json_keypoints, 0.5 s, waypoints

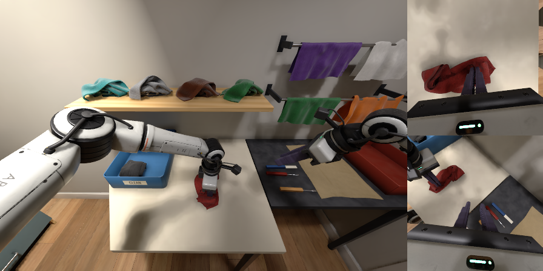R 496 -290 201, 41 33 -85, 62 -79 -1, 30. L 468 -29 24, 3 0 -100, -99 15 -3, 4. Base. Head 0 38. Camera 156 0 576, 79 0 -61, 0 -100 0
{"right": {"points": [447.0, -329.7, 302.5, 480.9, -270.4, 200.7, 511.7, -309.5, 200.4]}, "left": {"points": [464.1, -28.5, 143.9, 456.0, -27.1, 23.6, 479.5, -30.6, 24.3]}, "base": [0.0, 0.0, 0.000], "head": [-0.002, 0.659]}

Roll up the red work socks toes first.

{"left": {"points": [464.3, -28.4, 142.1, 435.1, -23.7, 21.2, 500.7, -33.8, 23.2]}}
